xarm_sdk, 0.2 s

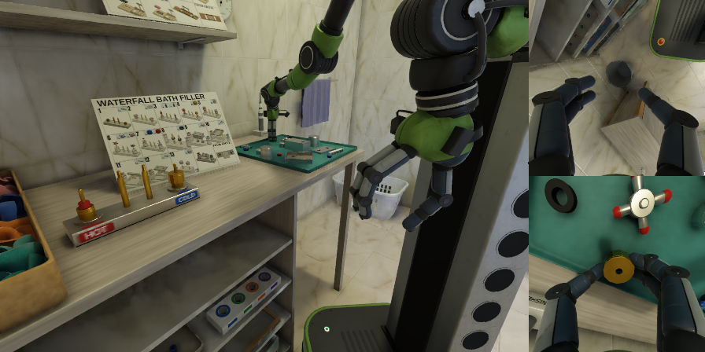R 295 -757 28, 1 4 -100, 17 98 4, 32, tips 0 -24 144, 12 25 146, -12 25 146. L 209 219 133, 38 0 -93, -93 0 -38, 60, tips 0 39 145, 12 -38 146, -12 -38 146. Base. Camera 393 521 314, -4 -93 -36, -100 5 -2
right.set_servo_cartesian([294.7, -756.9, 27.6, 177.4, 0.2, 169.9])
right.set_gripper_position(213)
right.move_thumb(0.0, -23.9, 144.1)
right.move_index(11.5, 25.0, 146.4)
right.move_middle(-11.5, 24.6, 146.4)
left.set_servo_cartesian([209.3, 219.0, 132.8, -158.0, -0.1, -90.2])
left.set_gripper_position(402)
left.move_thumb(0.0, 38.9, 145.2)
left.move_index(11.5, -37.8, 146.5)
left.move_middle(-11.5, -37.8, 146.5)
base.move(0.0, 0.0, 0.0)

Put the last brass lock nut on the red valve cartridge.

right.set_servo_cartesian([294.7, -756.4, 35.4, 177.5, 0.2, 169.9])
right.set_gripper_position(113)
right.move_thumb(0.0, 0.6, 133.7)
right.move_index(11.5, 3.9, 139.4)
right.move_middle(-11.5, 3.5, 139.4)
left.set_servo_cartesian([209.2, 219.2, 132.8, -157.9, -0.2, -90.2])
left.set_gripper_position(408)
left.move_thumb(0.0, 39.3, 145.1)
left.move_index(11.5, -38.6, 146.5)
left.move_middle(-11.5, -38.6, 146.5)
